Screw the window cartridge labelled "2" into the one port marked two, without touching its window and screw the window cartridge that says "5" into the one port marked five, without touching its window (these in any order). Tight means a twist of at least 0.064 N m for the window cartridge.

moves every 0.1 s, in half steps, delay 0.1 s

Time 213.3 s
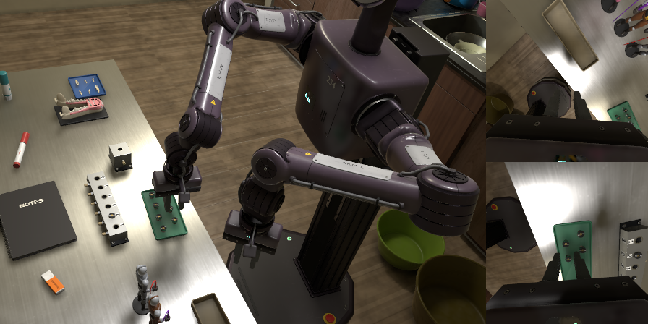C543 R492740449497600508408500461025e511638509 L534717399500600500404500527025e602629377

R503514497500492500500e501522491
hold
hold
hold
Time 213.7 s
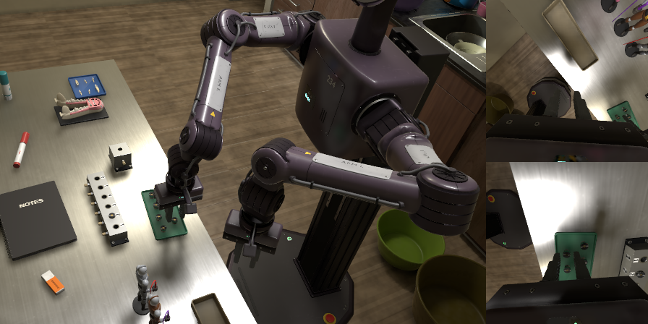C543 R493743448496600508410500456025e511640508 L534717400500600500404500527025e602629377

hold
R503498503
R504498505
R502498506
hold
R501498504
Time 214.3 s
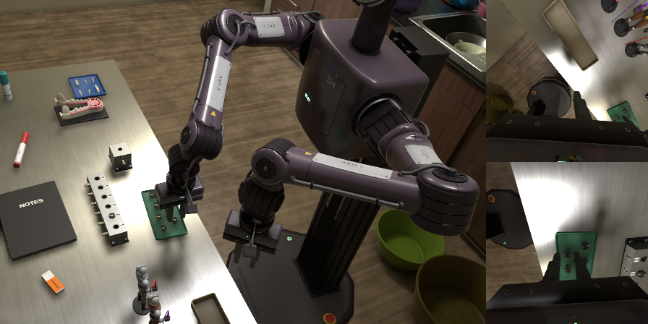C543 R493743448496600508410500456025e511640509 L534717400500600500404500526025e602629377

hold
hold
R501506504
R499512504e497518499
R501514504498500501500e496522499
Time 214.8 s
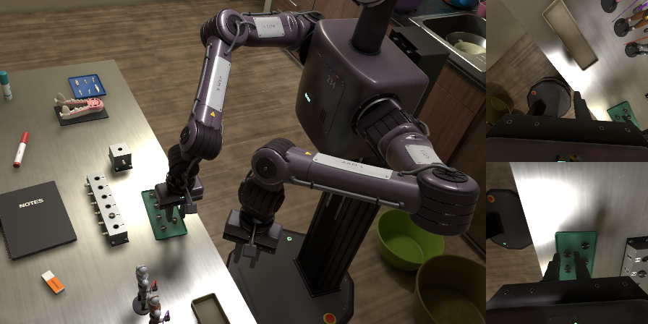C543 R493745448496600508410500456025e511642509 L534717400500600500404500527025e602629377

R501512504e497524497
hold
hold
hold
